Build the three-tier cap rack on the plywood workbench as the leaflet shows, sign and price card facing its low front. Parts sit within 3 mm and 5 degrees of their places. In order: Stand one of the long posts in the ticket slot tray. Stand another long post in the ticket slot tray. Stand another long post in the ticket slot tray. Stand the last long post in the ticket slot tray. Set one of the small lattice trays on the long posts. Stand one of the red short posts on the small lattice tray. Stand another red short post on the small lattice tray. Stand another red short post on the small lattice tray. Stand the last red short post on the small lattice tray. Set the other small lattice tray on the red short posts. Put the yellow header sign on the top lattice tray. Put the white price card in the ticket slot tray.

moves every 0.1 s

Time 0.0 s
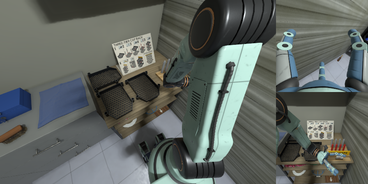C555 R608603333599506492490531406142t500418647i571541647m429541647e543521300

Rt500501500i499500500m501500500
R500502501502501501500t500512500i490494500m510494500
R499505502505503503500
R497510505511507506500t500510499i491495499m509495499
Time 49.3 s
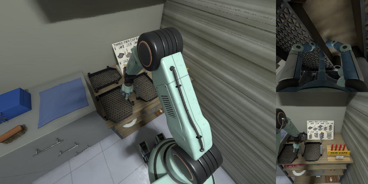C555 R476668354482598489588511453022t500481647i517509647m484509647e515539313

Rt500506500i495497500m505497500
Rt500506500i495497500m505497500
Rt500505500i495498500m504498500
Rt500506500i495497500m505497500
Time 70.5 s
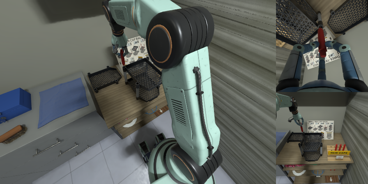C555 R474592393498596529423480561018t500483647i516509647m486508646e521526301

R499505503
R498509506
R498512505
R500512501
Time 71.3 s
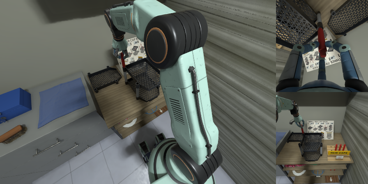C555 R474599395498596529423480561018t500483647i516509647m486508646e520528303

R500508500
R500507500
R500504500
Ri489491493m508496496
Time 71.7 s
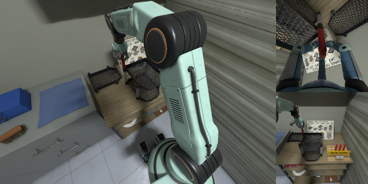C555 R474602395498596529423480561018t500483647i516509647m486508646e520528303

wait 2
Rt500505498i494495497m504498498
Rt500499500i500500501m500500501
Rt500498500i502501500m498501500
Rt500496500i503502500m497502500
hold
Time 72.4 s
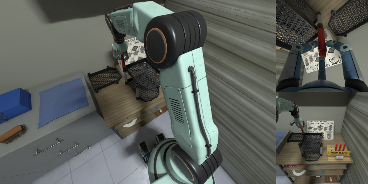C555 R474602395498596529423480561024t500480647i518511647m483510646e520528303

Rt500497500m498501500
Rm498501500
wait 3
R500493500t500497500i503501500m497502501
R500485500
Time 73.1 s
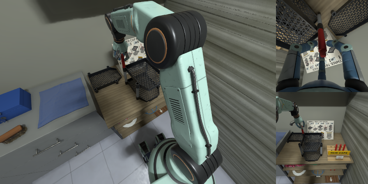C555 R474601395498596529423480561029t500477647i520512647m481511646e520528303

R500475500m497502500
R503468501
R513470504500501500500
R526478507500502500500
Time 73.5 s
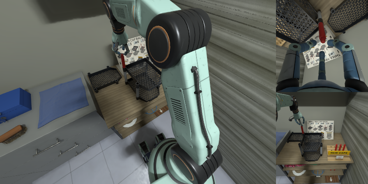C555 R476589396498596529424480561035t500474647i522513647m478513647e521527302

R539488511501503500500
R548496513501503500500
R551503513500504500500
R551507513501504500500
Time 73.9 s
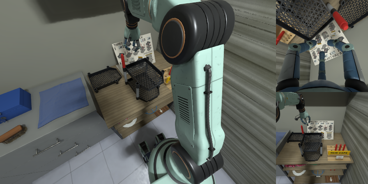C555 R496586401499596529427479565035t500474647i522513647m478513647e529524301

R550512512501504499500
R549515511501505499500
R549518510501505499500
R548521509501505500500
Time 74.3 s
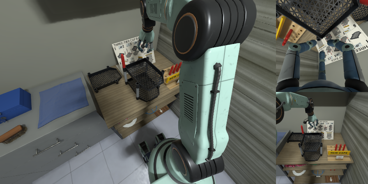C555 R517593405501595531431479569035t500474647i522513647m478513647e535522301

R546524509501505500500
R546525509501506499500
R546525509501506499500
R546524508501505499500
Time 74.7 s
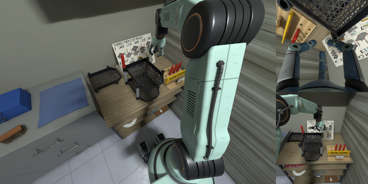C555 R538603409504595532437478574035t500474647i522513647m478513647e541524304

R547523508501505500500
R548522509501505500500
R548521510501505499500
R547521510501505499500
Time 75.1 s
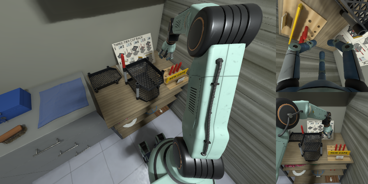C555 R559613413506594532442477578035t500474647i522513647m478513647e547527310

R545523509502504500500
R544526509502504500500
R538532508501504499500
R528534506500503499500
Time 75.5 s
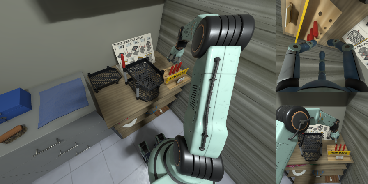C555 R577625417508594533447476581035t500474647i522513647m478513647e555533316

R515528503501502500500
R506519501
R501510500
hold
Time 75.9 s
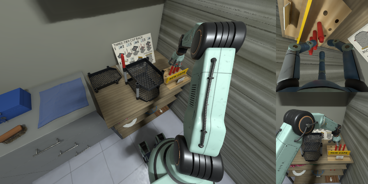C555 R582634417509594534449475582035t500474647i522513647m478513647e557537320

hold
hold
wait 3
R501506501
R502513503500501499500
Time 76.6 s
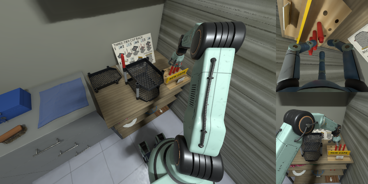C555 R582635418509594534448475582035t500474647i522513647m478513647e557538320

R502522504
R501528504t500501500i498499500m501499500
R501525502t500505498i494497497m505497498
R501517500t500501500i499499500m500499500
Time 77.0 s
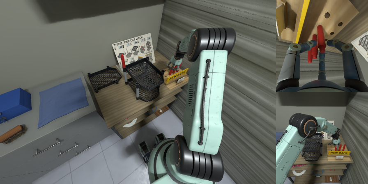C555 R582645419510594534449476583031t500476646i520511646m479512646e558543324

R500509499t500503499i496498498m504498499
Rt500499501i501501501m499501501
Ri501501501
Rt500504501i498499501m503498501
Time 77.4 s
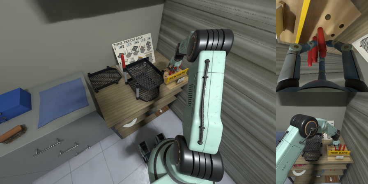C555 R582647419510594534449476582029t500477647i519511646m480512646e558544325

Rt500505500i496498500
Rt500506500i496497500m504497500
Rt500506500i496497500m505497500
Rt500500499i500499500m505497500
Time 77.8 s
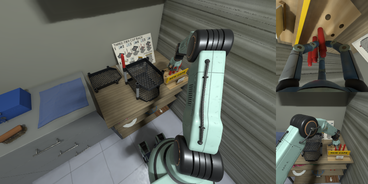C555 R582647419510594534449476582021t500482647i516510647m484509647e558543325

Rt500503498i497498498m503498498
Rt500506497i492495496m507496496
Rt500510496i488493494m510495494
Rt500510496i488493494
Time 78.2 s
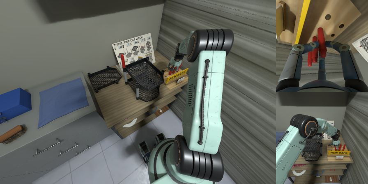C555 R582647419510594534449476582019t500483646i516509647m485508646e558543325

Rm510494495
hold
hold
R500492500
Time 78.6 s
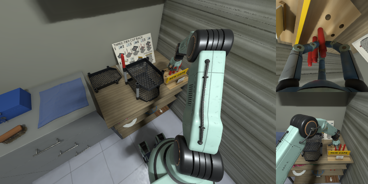C555 R582647419510594534449476582018t500483646i515510647m485508646e558544325

R500483500
R498473500
R493464501499499500500
R484457501
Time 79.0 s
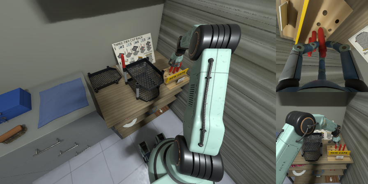C555 R580634419510594533448476582018t500483646i515510647m486508646e557539321

R475455502499498501500
R469456502499498501500
R467458503499498500500
R465458504498497500500i489491494m510495495
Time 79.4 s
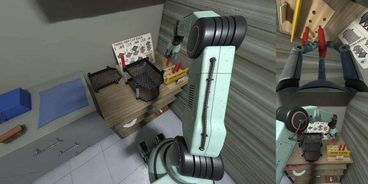C555 R567615420509594532446477581018t500483646i515510647m486508646e551533316

R463460504498497501500
R462461505499497501500
R460463505499497500500
R459466505498497500500
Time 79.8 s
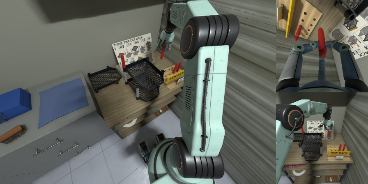C555 R550598422507595531443479579018t500483646i516509647m486508646e546533315

R456470506498497501500
R452478506499497501500
R451488507
R460501506499498500500
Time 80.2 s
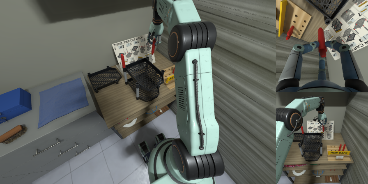C555 R532590424506595529440479578018t500483646i516509647m486508646e538538320

R470510505
R483511503500499501500
R491509501
R496505500
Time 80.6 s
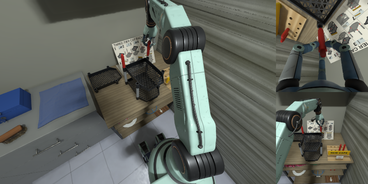C555 R523595426505596529439480577018t500483647i516509647m486508646e535541322

hold
hold
hold
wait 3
R501502498
